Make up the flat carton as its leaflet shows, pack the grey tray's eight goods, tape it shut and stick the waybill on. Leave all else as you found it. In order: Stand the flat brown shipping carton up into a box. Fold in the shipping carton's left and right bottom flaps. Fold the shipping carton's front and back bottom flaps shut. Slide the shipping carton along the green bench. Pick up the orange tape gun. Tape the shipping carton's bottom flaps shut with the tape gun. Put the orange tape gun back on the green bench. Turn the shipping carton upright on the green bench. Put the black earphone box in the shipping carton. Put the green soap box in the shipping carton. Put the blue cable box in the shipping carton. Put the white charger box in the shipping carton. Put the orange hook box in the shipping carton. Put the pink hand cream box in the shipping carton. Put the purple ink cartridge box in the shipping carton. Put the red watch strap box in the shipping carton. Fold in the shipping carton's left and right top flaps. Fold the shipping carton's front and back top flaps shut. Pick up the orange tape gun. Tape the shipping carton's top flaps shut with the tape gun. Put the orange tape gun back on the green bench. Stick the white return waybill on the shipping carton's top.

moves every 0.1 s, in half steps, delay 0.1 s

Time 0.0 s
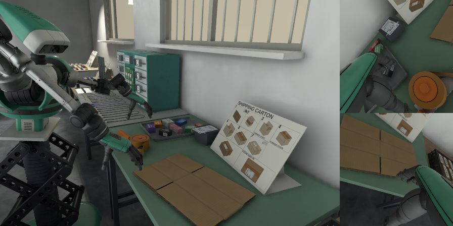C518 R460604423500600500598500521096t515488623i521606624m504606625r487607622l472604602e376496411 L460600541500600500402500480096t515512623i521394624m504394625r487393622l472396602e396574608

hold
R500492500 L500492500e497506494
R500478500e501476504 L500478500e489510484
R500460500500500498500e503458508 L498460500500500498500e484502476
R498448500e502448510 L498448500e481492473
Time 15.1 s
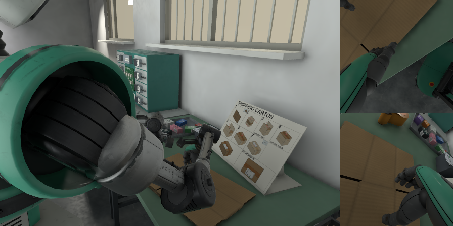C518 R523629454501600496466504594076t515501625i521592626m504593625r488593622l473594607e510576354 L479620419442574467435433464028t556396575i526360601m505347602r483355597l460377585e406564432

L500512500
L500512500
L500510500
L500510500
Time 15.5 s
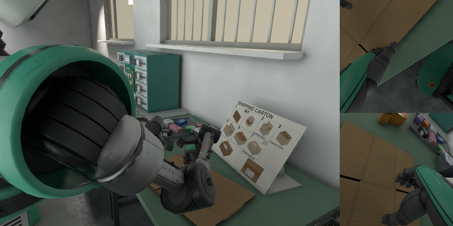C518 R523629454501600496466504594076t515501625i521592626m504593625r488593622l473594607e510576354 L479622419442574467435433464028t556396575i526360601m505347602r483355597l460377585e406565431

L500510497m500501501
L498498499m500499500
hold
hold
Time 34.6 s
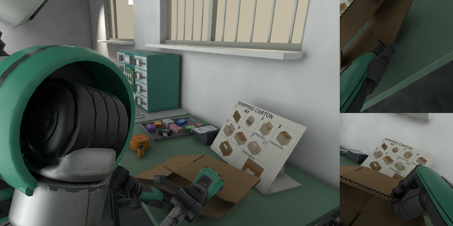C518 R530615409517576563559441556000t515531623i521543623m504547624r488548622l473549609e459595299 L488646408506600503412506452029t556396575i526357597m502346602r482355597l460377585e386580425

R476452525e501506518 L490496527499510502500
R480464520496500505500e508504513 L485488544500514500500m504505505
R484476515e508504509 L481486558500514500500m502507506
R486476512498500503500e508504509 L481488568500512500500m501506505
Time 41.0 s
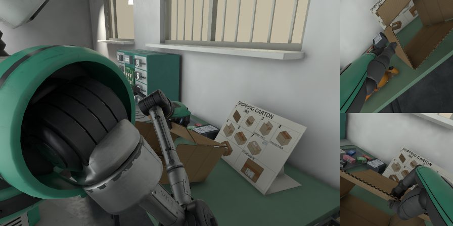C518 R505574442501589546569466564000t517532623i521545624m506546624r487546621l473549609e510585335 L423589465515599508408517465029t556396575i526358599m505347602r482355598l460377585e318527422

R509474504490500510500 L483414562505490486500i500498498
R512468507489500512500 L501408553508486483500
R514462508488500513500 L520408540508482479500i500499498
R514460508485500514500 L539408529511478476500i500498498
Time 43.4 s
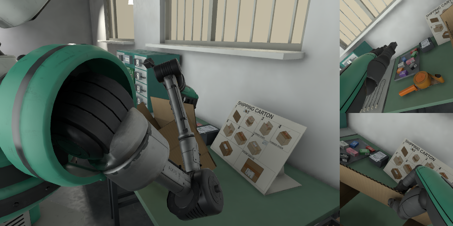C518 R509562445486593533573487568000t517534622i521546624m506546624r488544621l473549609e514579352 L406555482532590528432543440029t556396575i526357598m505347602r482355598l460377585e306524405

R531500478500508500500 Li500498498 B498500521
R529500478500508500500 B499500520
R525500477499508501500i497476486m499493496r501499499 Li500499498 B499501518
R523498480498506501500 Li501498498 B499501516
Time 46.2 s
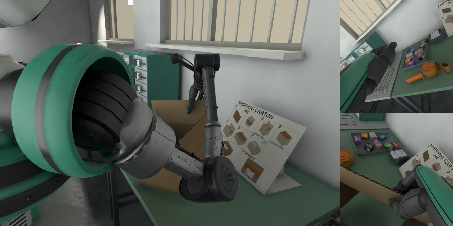C518 R521562447470595509537502593000t516534622i521546624m504546624r488545621l473549609e523572358 L389555479529590531439543433030t556396575i527356597m505347602r482355598l460377585e299524391

R538504516488466504500m500493496
R536512523488466504500 Li500499498
R535520531488466504500m498496498 Li500498498
R526532543491472505500
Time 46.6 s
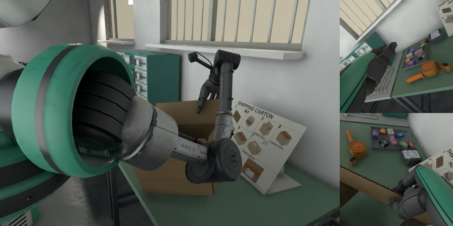C518 R529563450467594492511512599000t517534623i521546624m507546624r488545621l473549609e525563365 L389555479529590531439543433030t556396575i526356597m505347602r482355598l460377585e299524391

R519544553494480502500 Li500499498
R510552558497490500500m500491495 Li501498498
R502554557499496498500
R498554555 Li500499498
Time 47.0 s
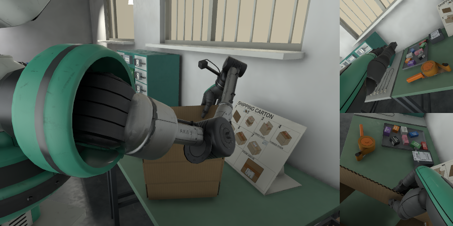C518 R533572461466592482494517598000t516534622i521546624m505546625r488546622l473549609e523555375 L389555479529590531439543433029t556396575i526357598m505347602r482355598l460377585e299524391

R498552552 Li500498498
R499536534m500492495
Li500499498
Rt503533483m501491494 Li500498498
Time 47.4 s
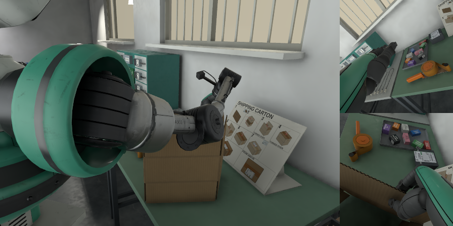C518 R532583471466592480492518598000t516534622i521546624m504546625r488546622l473549609e518550383 L389555479529591531439543433030t556396575i527356597m505347602r482355598l460377585e299524391

Rm503488492
R500500500t502528487i498479488m503489493 Li500499498
Rt501511497i499492497m501496498r500499500 Li500498498
Rt500499500i500501500m499501500r500501500
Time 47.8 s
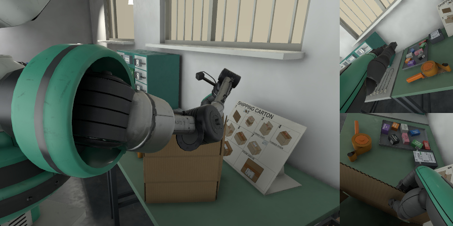C518 R532583471467592481493518598000t516534622i521546624m504546624r488546622l473549609e518551382 L389555479529590531439543433030t556396575i527356597m505347602r482355598l460377585e299524391

Rm499501500r500502500l500502500 Li500499498
Rt500499500i500502501m499502500r500503500l500503500 Li500498498
Rt500499500i500503501m499503500r500503500l500503500
Rt500497500i500506500m499507500r500506500l500505500 Li500499498
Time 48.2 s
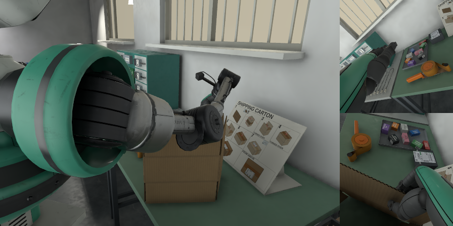C518 R532583471467592481493518598001t516530623i520547624m503547625r488548622l473551609e518551382 L389555479529590531439543433029t556396575i526357598m505347602r482355598l460377585e299524391

Rt499490500i500520499m499517501r499516500l500513500 Li500499498
Rt499489501i500524499m500516501r500516501l500517500
Rt499493501i500517500m501513500r500510500 Li501498497
Rt500499501i501505501m502507500r501508500l500508500
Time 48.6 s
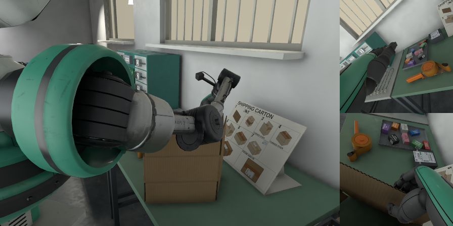C518 R532583471467592481493518598026t515522623i520564624m501562625r487562622l472563609e518551382 L389555479529590531439543433029t556396575i526358599m505347602r482355598l460377585e299524391

Rt500503500l500504500
Rt500504500 Li500498497
Rt500503500r500501500
hold
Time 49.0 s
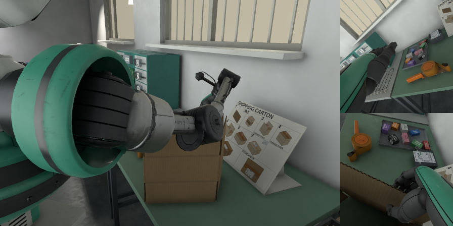C518 R532583471467592481493518598031t515523624i521569625m503569625r488570622l472572609e518551382 L389555479529590531439543433029t556396575i527359600m505347602r482355598l460377585e299524391

hold
R503494500
R512462506
R523424510
R525402506503502498500
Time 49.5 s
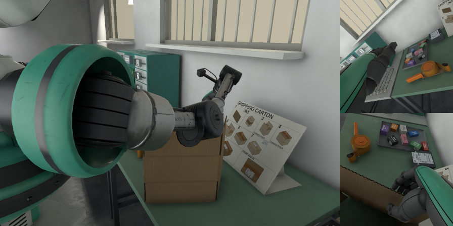C518 R534578472467592481493517598030t515524624i521569625m503569625r488570622l472572609e519548383 L390555479529591531439543433028t556396575i526359600m505347602r482355598l460377585e299524391

R518402501508500497500
R502422486512500496500
R481446469517498492500
R470460460520498489500
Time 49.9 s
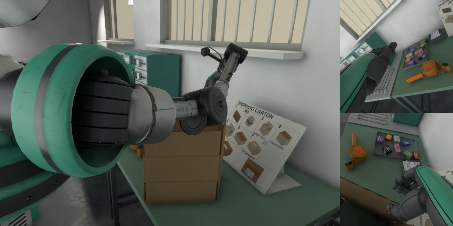C518 R536559471470595488494511599030t515524624i521569625m503569625r488570622l472572609e520540385 L389555479529590531439543433028t556396575i526359600m505347602r482355598l460377585e299524391

R463460450524498489500
R456460438528496488500
R455466431530496486500
R457474430530496486500
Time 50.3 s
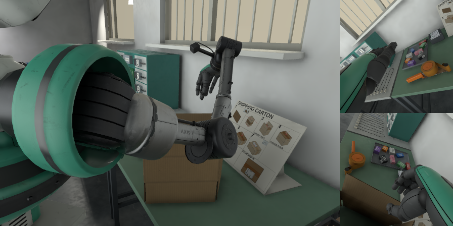C518 R529550461480598507493491599030t515524624i521569625m503569625r488570622l472572609e525555373 L389555479529591531439543433028t556396575i526359600m505347602r482355598l460377585e299524391

R460488430531496488500
R464498429531496488500
R464510429531496488500
R460516430531498491500
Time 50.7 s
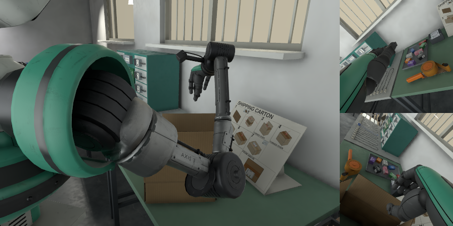C518 R522547446491595530489469594030t515524624i521569625m503569625r488570622l472572609e525569357 L389555479529590531439543433028t556396575i526359600m505347602r482355598l460377585e299524391

R471514451521498494500
R488506479
hold
hold
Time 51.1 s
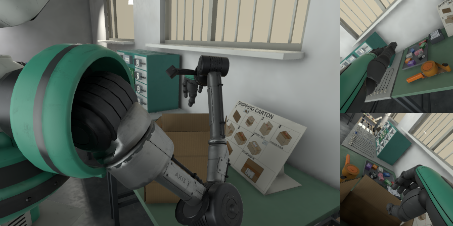C518 R518549438495591542487458590030t515524624i521569625m503569625r488570622l472572609e521579344 L389555479529590531439543433028t556396575i526359600m505347602r482355598l460377585e299524391

hold
hold
hold
hold
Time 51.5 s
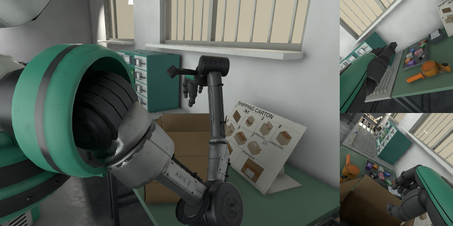C518 R518549439494591541487458590030t515524624i521569625m503569625r488570622l472572609e521579344 L389555479529590531439543433028t556396575i526359600m505347602r482355598l460377585e299524391

hold
Li500499499
Lt507505502i499502502m500501501
R499500498 Lt522527516i498513512m500510509r501504504l500501501
Lt518556535i496523518m499525518r502513512l503504505
Lt488581545i496530520m499535519r504521517l506510511
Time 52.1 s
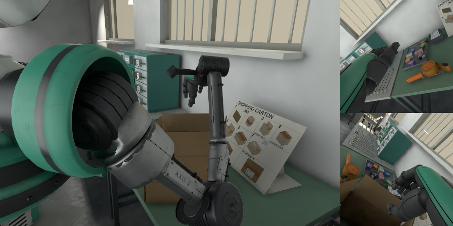C518 R518550439494591541487458590030t515524624i521569625m503569625r488570622l472572609e521579344 L389555479529590531439543433032t565404579i525363604m505350605r483356599l460377585e299524391

Lt442589533i497521512m500530513r504525516l510517516
Lt444561514i499512506m500518506r502516509l508512510
Lt464531500m500511502r501515506l504505504
Lt487511497r501510503l502502502
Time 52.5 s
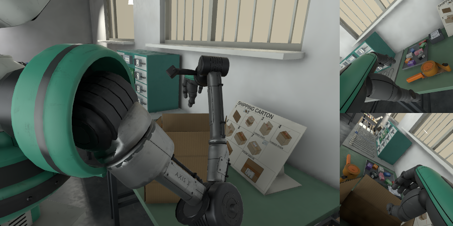C518 R518550439494591541487458590030t515524624i521569625m503569625r488570622l472572609e521579344 L389555479529590531439543433096t528501626i521392623m504387625r487383618l470393600e299524391

Ll501503502
B501503496
B504510486
Ll500498499 B509519474
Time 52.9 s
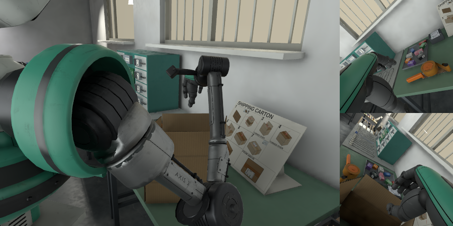C518 R518550438494591541488458590030t515524624i521569625m503569625r488570622l472572609e521579343 L390555479529590531439543433096t516512623i521395625m504393625r488393621l472397603e299524392

R494498505500500500500 B513527464
B516534454
R495500507 B520540444
B523545436
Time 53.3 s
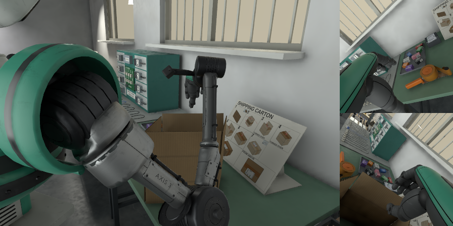C518 R519549435498591542497458591030t515524624i521569625m503569625r488570622l472572609e511579341 L395555490532590528432543440096t515512623i521395625m504393625r488393621l472396602e296524412

B525549430
B527553425
B529555422
B529556421
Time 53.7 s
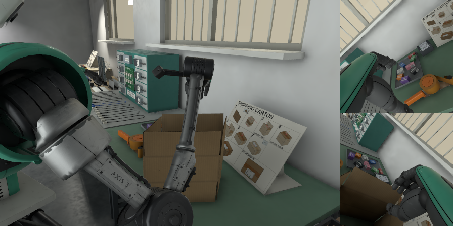C518 R520549430507591542516458589030t515524624i521569625m503569625r488570622l472572609e493579339 L410555508537590521421543455096t515512623i521395625m504393625r488393621l472395602e297524453

B529555422
B528554424
B526551429
B523546435
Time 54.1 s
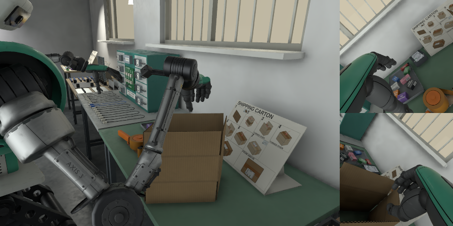C518 R519549424517591539536458583030t515524624i521569625m503569625r488570622l472572609e472579341 L431555526541590512413543475096t515512623i521395625m504393625r488393621l472395602e308524497

B521541442
B517535451
B513528461
B509520472
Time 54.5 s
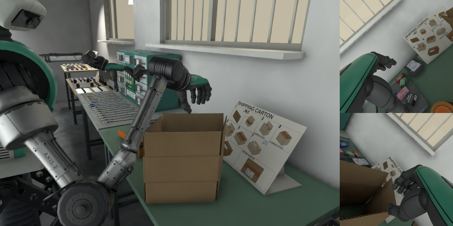C518 R518549420523591535550458576030t515524624i521569625m503569625r488570622l472572609e457579346 L449555535542591504410543490096t515512623i521395625m504393625r488393621l472395602e323524529

B505512484
hold
hold
hold
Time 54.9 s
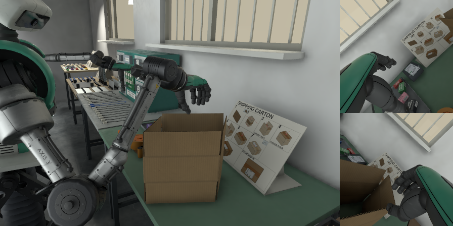C518 R517549418525591534554458573030t515524624i521569625m503569625r488570622l472572609e453579348 L455555538542591502410542495096t515512623i521395625m504393625r488393621l472395602e329524538

hold
hold
hold
hold
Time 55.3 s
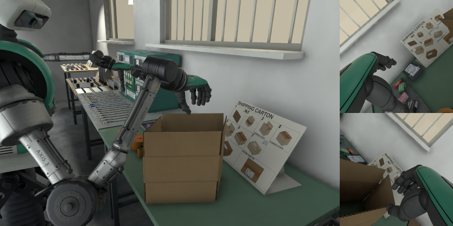C518 R517549418525591534554458573030t515524624i521569625m503569625r488570622l472572609e453579348 L455555537543590502410543495096t515512623i521395625m504393625r488393621l472395602e328524538

hold
hold
hold
hold
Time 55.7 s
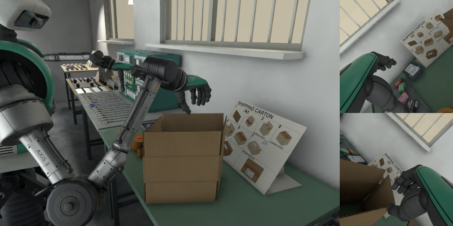C518 R517549418525591534554458573030t515524624i521569625m503569625r488570622l472572609e453579348 L455555537543590502410543495096t515512623i521395625m504393625r488393621l472395602e328524538

hold
hold
hold
hold
R516502516498512504500t500496500i500505500m501505500r500504500l500505500 L523492458500500502500t500491501i500504501m500504500r500505501l500503502
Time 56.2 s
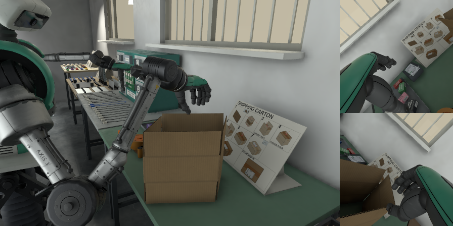C518 R517549418525591534554458573030t515524624i521569625m503569625r488570622l472572609e453579348 L455555537543590502410543495096t515512623i521395625m504393625r488393621l472395602e328524538

R535506530497526508500t500490500i500510500m501510500r500510500l500509500 L546484419498502504500t500490501i500505501m500505500r500506501
R542508537497530510500t500485500i500515500m500515500r500513500l500515500 L556480402498502504500i500504500m500505500r500506500l500503502
R540508539495530511500t500484500i500515500m500515500r500514500l501512500 L554480402498502504500t499494500i500499499m500505500r500504500l500504502
R534504538495532511500r500510500 L550482399t499493500m500505500r500504500
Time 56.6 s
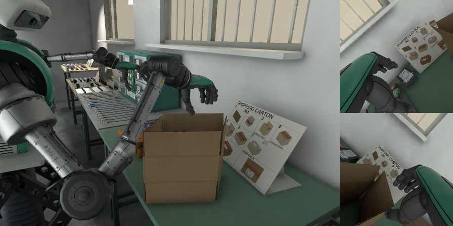C518 R524551424524593527568464563055t515512624i521582625m504582625r488582622l472586610e457576352 L464552520540592500409540496086t516502624i521404627m504399625r488400622l472399604e339526541

R530504538497532510500l500503499 L546484399500502500500t500493500i500496498m500505500r500505500l500503501
R530504538497530510500l500503499 L543486396500502498500t500493500i500496498m500505500e596504503
R531506540495530509500 L543488396500502498500t500493500i500496498m500505500r500505500e597500497
R531508540495530509500 L541492396500504498500t500494500i500491498m500505500r500505500l501504502
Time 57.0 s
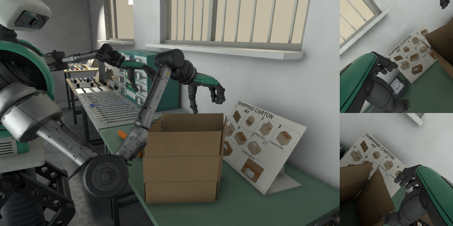C518 R531553432521596519584472547070t515504624i521589625m504589625r488589622l473590609e464572361 L474549498540592499408540497073t515493624i521405627m504405625r488405622l472403606e359528544

R531508540495530509500 L537494394t500495500m500505500r500505500l501509504
R531510542495530509500 L531500393498502496500t500495500m500505500r500505500l501514503
R533512542495530509500 L525502390499504494500m500505500r500505500l500509502e593506467
R533514542495530509500 L517508391501504494500t500497500m500505500r500505500l500504500
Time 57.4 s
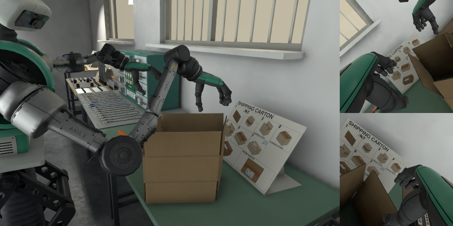C518 R538555440516598510594481528070t515504624i521589625m504589625r488589622l473592608e470567373 L482548475542591498409542498067t515487624i521398626m504412625r488412622l473415610e381530540

R535516542497530510500 L511512391501504494500t500497500m500505500r500505500l500503500
R537522543497530510500 L499522391501506494500m500505500r500505500
R539526543495530509500 L486532396501506492500t500498500m500505500r500505500l500503500e564522451
R537534541495528509500e508458553 L471544404501506490500t500498500m500505500r500505500l500503500e552526456
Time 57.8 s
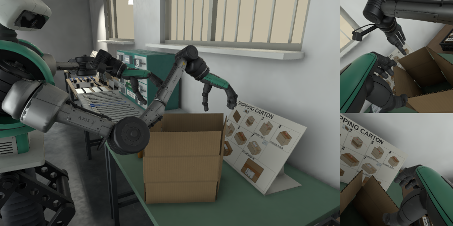C518 R545560449509599504599490506070t515504624i521589625m504589625r488589622l473592608e472560387 L484552452545589497411545502061t515484624i521398625m504418625r488418622l473419610e399533530

R534542536497524508500e507458539 L458552412501506490500t500498500m500505500r500505500l500503500e541534459
R527552527499518506500e501474528 L448562427501504490500t500498500m500505500r500505500l500503500e526542465
R518560520500512504500e494494519 L448574445501504492500t500498500m500505500r500505500l500503500e513548471
R500568514 L468592466500504496500t500498500m500505500r500505500l500503500e500552482
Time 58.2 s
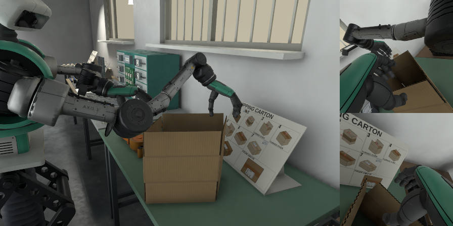C518 R551570457503600500599497490070t515504624i521589625m504589625r488589622l473592608e474552397 L475564434552585496415552505055t515482624i521398625m504424625r488424622l473423610e408540521

R485568508 L494600481t500498500m500505500r500505500l500503500e496550483
R461546509502494500500 L530576483502494504500t500497500m500505500r500505500l500503500e512534469
R439524509502486504500 L563544479501486508500m500505500r500505500l500504500e534518448
R428510499499476508500 L585524482500478516500t500497500m500505500r500505500l500504500e546506435
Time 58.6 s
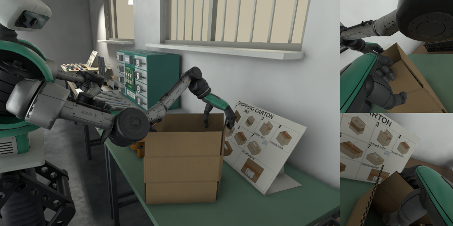C518 R546581459503600500600497492071t515504624i522590625m504589625r488589622l473592608e471558396 L477581429552585498415552504051t515479624i521394624m504432625r488431622l473427610e409550516

R429512491499472510500 L590516489500474520500t500497500i500501500m500504500r500505500l500504500
R457506493499482508500 L561506495500482514500m500502501r500505500l500505500
R484504498i499498500 L524502501499492506500t500497500m500501502r499505500l500505500
Rl499499500 Lt500497500m500500502r499504501l500506500
